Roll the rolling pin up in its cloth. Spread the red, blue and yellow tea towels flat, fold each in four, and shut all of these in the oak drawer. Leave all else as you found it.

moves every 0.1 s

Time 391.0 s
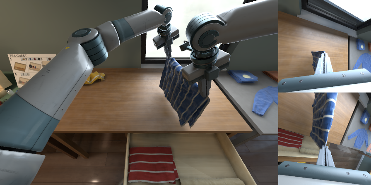C545 R568579325544589505588455518002e618499304 L550579411537587532588456518003e458534339 E500545

R500505479500515498500 L543505485502514498500
R500504482500513498500 L538504485501512498500
R499503485500510498500 L532504487501510498500
R499502489500508499500 L524502490501508498500
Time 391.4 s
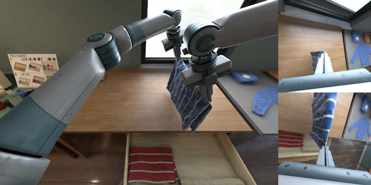C545 R568581319547588497588453504002e616498304 L564581406543586527589454504003e468537336 E500545

R499502492500506500500 L516502492501506498500
R499501495500504500500 L509500495
hold
R498499498
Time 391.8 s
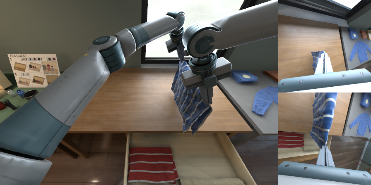C545 R568582317547588494588453499002e616498305 L569582405546585525588453499003e471539335 E500545

hold
hold
hold
hold
